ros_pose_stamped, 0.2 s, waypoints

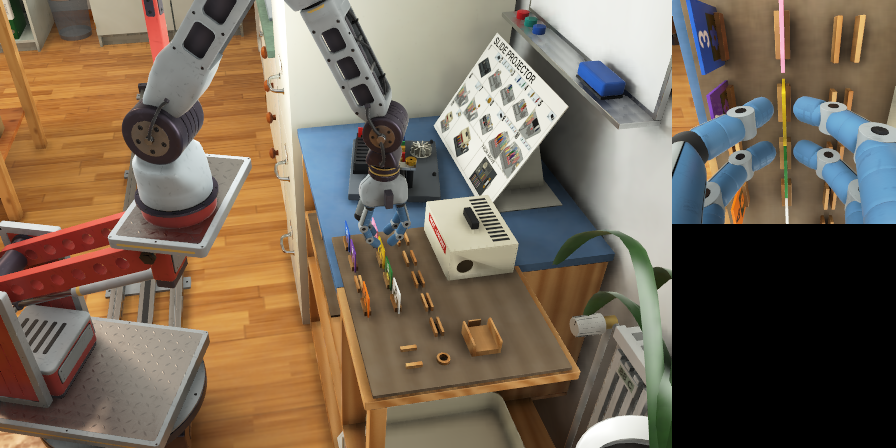R 722 -18 81, 0 1 -100, 94 33 1, 13, tips 19 -15 147, 18 15 147, -18 15 147, -18 -15 146. Base. Camera 821 -1081 924, -14 78 -61, 99 17 -1
pose: {position: {x: 0.7220, y: -0.0182, z: 0.0815}, orientation: {x: -0.577, y: -0.816, z: -0.004, w: 0.001}}
gripper: {position: 0.0134}
thumb: {thumb_x: 0.0187, thumb_y: -0.0146, thumb_z: 0.1469}
index: {index_x: 0.0184, index_y: 0.0148, index_z: 0.1467}
middle: {middle_x: -0.0184, middle_y: 0.0148, middle_z: 0.1469}
ring: {ring_x: -0.0184, ring_y: -0.0147, ring_z: 0.1464}
base: {forward: 0.0000, left: 0.0000, turn_left: 0.000}

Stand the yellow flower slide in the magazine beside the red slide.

pose: {position: {x: 0.7231, y: -0.0182, z: 0.0665}, orientation: {x: -0.574, y: -0.819, z: -0.003, w: -0.005}}
gripper: {position: 0.0137}
thumb: {thumb_x: 0.0187, thumb_y: -0.0144, thumb_z: 0.1469}
index: {index_x: 0.0184, index_y: 0.0149, index_z: 0.1467}
middle: {middle_x: -0.0184, middle_y: 0.0149, middle_z: 0.1469}
ring: {ring_x: -0.0184, ring_y: -0.0145, ring_z: 0.1464}
